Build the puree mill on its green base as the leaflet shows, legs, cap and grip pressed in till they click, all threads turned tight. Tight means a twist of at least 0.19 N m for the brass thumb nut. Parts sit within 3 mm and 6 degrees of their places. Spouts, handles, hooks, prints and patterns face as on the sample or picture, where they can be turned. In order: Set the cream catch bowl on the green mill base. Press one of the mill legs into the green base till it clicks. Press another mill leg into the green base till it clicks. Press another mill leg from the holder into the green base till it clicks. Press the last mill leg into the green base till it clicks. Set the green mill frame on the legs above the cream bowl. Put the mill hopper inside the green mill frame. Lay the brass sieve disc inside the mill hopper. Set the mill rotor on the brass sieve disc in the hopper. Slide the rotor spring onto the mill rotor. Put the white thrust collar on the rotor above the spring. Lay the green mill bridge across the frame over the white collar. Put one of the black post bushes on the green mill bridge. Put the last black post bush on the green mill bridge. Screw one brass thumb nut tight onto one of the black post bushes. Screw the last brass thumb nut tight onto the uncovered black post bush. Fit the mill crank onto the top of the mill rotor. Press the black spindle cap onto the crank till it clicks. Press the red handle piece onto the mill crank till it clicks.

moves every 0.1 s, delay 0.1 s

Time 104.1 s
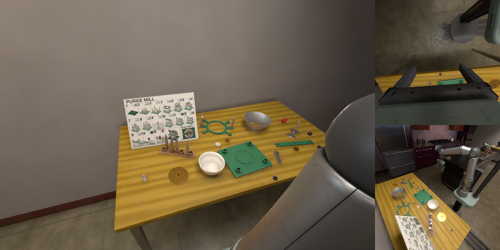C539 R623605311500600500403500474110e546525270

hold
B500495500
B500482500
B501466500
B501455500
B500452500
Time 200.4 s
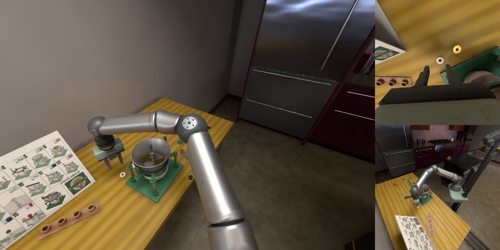C539 R418658366500600500581500559041e505584346

R506523500
R503511500
hold
hold
hold
R500510500
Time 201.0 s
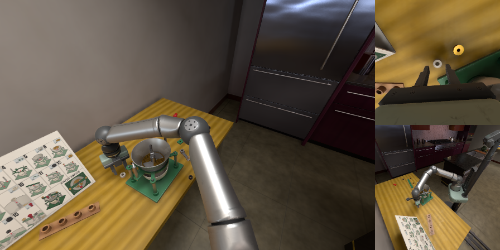C539 R421667366500600500581500559041e507588349

R500520501
R500522501
R500516500
R500509499
hold
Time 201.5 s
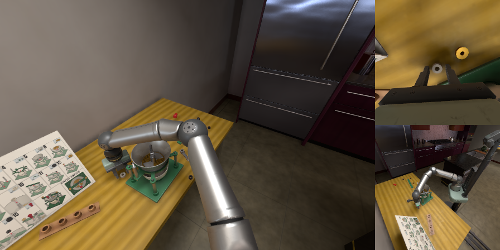C539 R421674367500600500581500559041e506592350

hold
R500500501500500500460
hold
R500500500
hold
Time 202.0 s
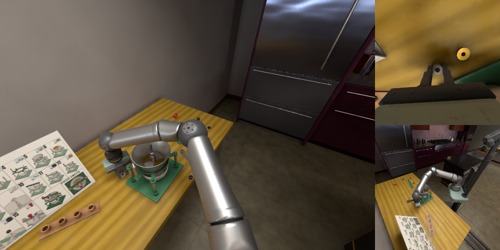C539 R421676367500600500581500559025e506592350

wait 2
R500488500e503497500
R500474500
R500460500
R500450500
R502444500e505476491
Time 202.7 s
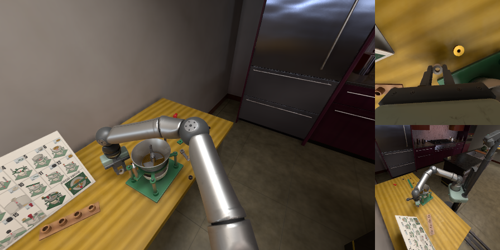C539 R421668367500600500581500559025e507587348

R506443500500501500500e508476491
R514445501500504500500e514474491
R523448500500506500500
R534457500499508500500
R542464501499510499500
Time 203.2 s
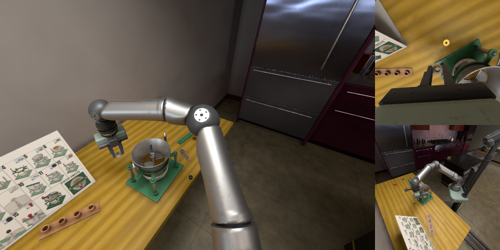C539 R427635367500600501584500554025e514572343

R547469501500512499500e541477488
R548472501500512500500
R547475501499511500500
R542478500499510499500
R532483500500508499500
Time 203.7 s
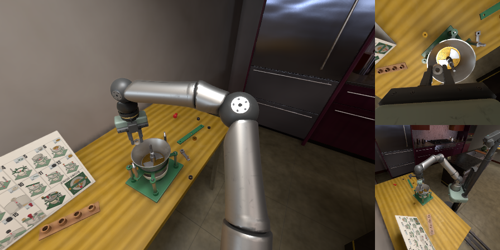C539 R452617367499600500594500535025e537559335

R521489501500505500500
R510495501
R503499500500501500500
hold
hold
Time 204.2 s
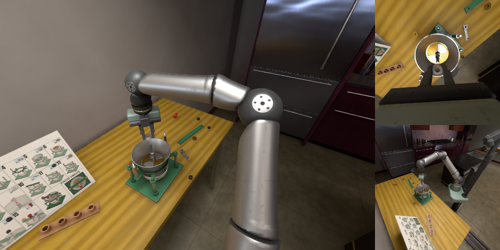C539 R462612367500600500596500527025e545554330

R500510501
R499519501
R499520501e501508508
R500517500
R500513500
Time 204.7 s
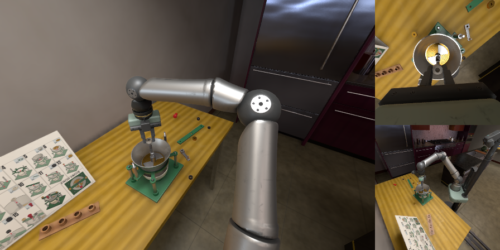C539 R462617367500600500596500527025e545556332

R500511500
R500514500
R500517500
R500517500
R500517500
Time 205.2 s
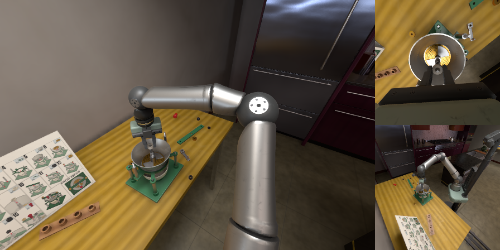C539 R462626367500600500596500527025e546559334

R500514500
R500509499
R500504499
hold
hold
